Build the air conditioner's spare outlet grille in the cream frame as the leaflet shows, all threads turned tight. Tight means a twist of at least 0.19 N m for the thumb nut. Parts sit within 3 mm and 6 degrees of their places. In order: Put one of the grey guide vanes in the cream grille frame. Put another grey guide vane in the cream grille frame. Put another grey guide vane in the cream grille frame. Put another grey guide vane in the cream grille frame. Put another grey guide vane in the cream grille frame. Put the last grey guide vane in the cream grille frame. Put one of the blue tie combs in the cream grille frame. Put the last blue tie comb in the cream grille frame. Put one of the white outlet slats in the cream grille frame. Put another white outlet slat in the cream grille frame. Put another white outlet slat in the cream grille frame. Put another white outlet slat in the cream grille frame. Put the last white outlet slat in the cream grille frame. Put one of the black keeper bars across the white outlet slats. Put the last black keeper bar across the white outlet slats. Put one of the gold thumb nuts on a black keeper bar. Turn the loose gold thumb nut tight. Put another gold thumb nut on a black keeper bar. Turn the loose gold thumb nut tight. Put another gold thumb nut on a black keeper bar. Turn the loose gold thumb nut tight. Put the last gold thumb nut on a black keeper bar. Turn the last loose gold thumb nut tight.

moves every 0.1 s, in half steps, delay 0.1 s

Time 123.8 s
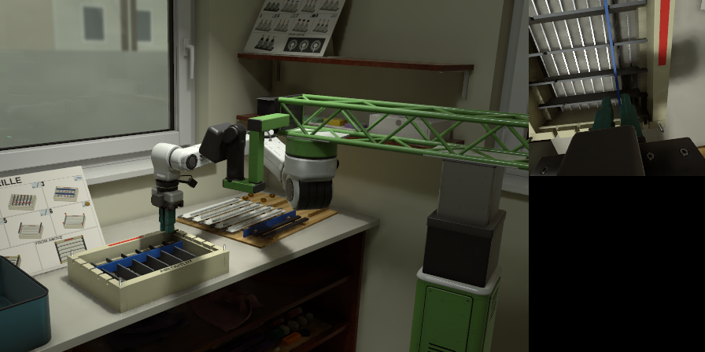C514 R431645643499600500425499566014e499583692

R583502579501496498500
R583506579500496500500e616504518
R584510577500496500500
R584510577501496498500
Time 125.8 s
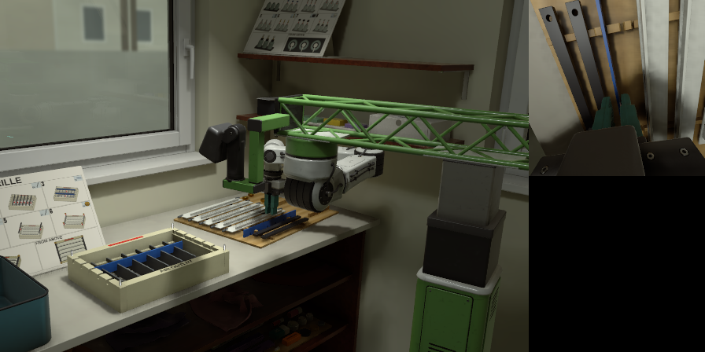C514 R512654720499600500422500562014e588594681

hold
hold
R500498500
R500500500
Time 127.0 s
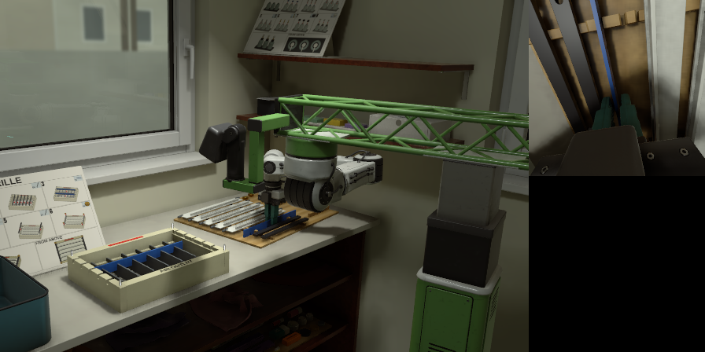C514 R512664720500600500422500562014e588600681

hold
R501500498500500500486
hold
hold
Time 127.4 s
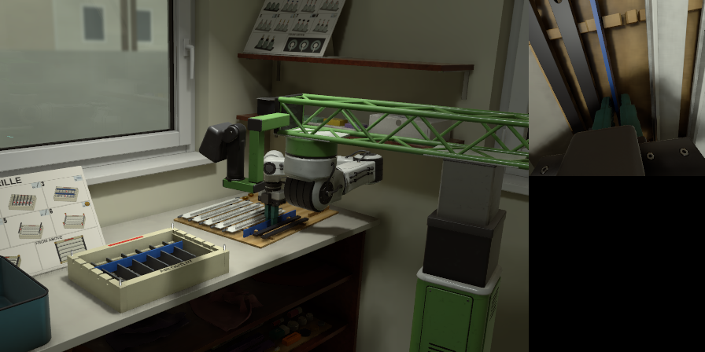C514 R512664720500600500422500562014e588600681

hold
hold
hold
hold
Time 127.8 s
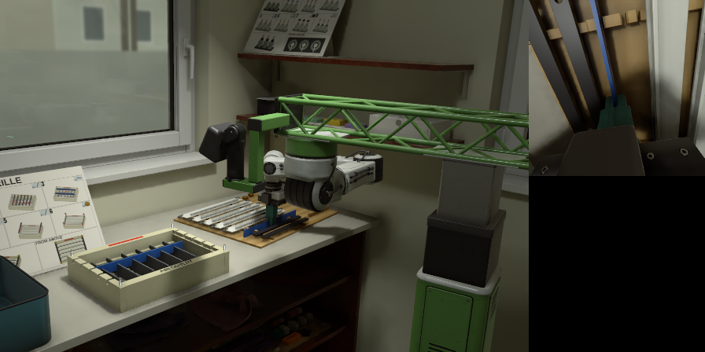C514 R512664720500600500422500562003e588600681

hold
R500480500
R497460500
R488442493
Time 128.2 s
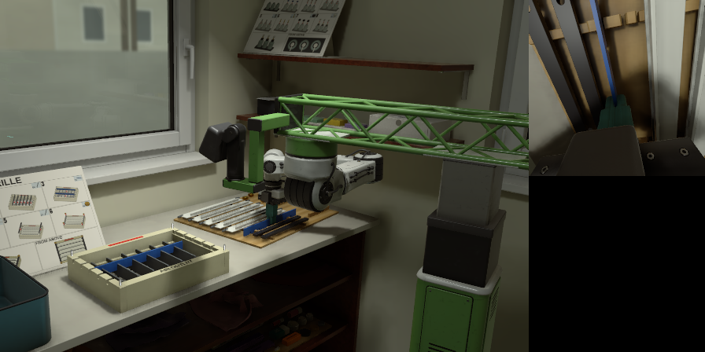C514 R512662720500600501422500562003e588600681

R472436483e485456509
R449440467500498500500
R426452454
R414466442497496500500
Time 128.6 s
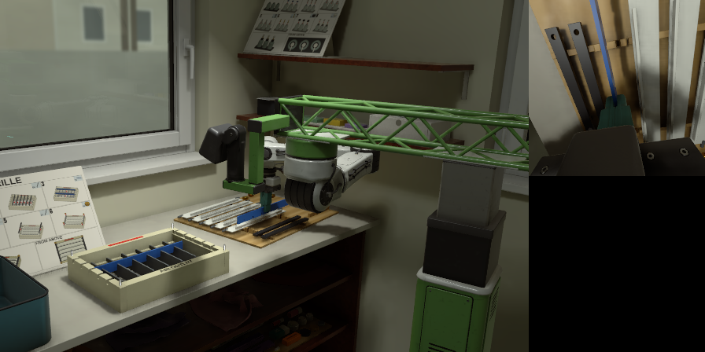C514 R504650715500600501421500562003e585592683

R413478436e437480534
R416484429500498500500e440482531
R423486421e440480527
R429490416e440484524
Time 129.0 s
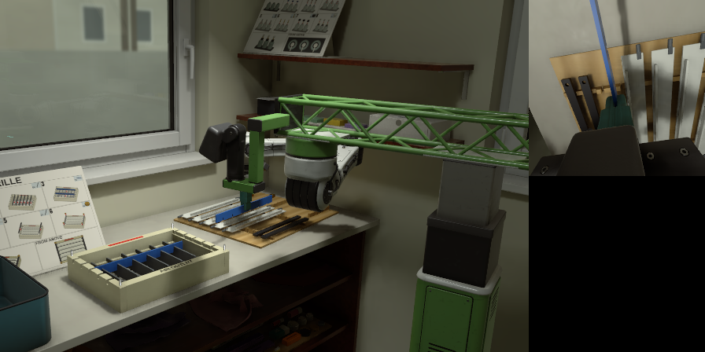C514 R486645701501600500420500560003e573587690

R433492414499502502500e436488523
R437492409e433484521
R438492407499502502500
R442494406500504500500
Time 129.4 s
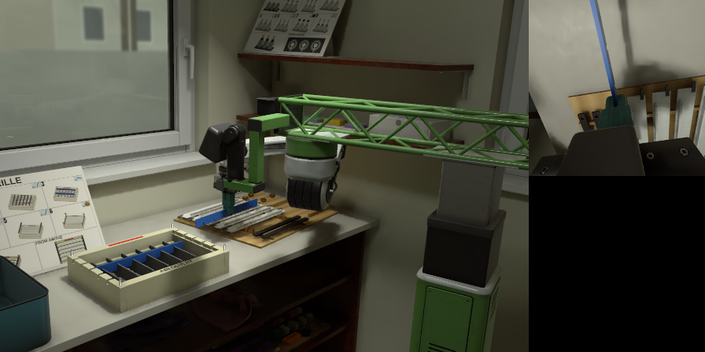C514 R472643682500600500421500561003e559584694

R443494404
R445496402500504500500e407484511
R446496404e404482505
R447496402499502502500e403482500
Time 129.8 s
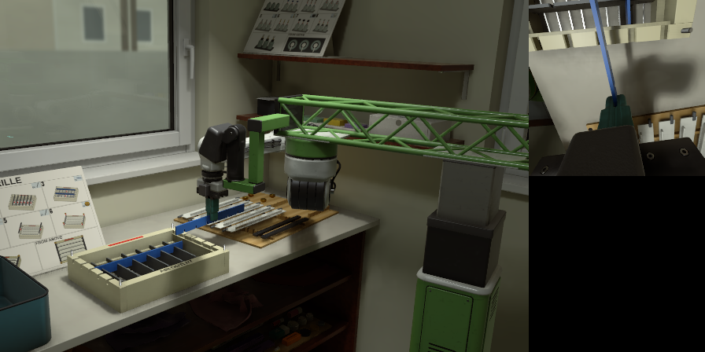C514 R460642662500600501423500563003e541581697

R447496402497502500500e395486494
R447496402e390488487
R447496402e391486480
R447498402
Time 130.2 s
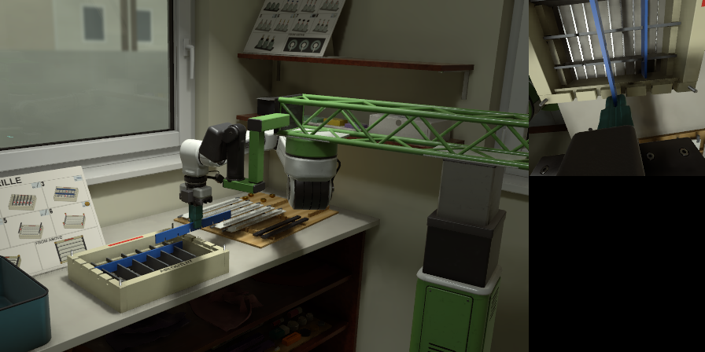C514 R449642641501600500423500564003e518577696

R447498402
R450500402500496500500
R450502402499494502500e396498451
R455508406499494502500e404500447
